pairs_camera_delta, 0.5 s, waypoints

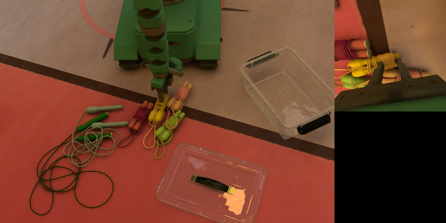R -16 -71 1695, 8 66 75, 36 -72 59, 36. Camera 1364, -10 -58 -81

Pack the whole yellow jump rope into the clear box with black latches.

position x=-10 y=+2 z=-28 rotation rx=+2.4 ry=-0.2 rz=-1.6 grip=+9
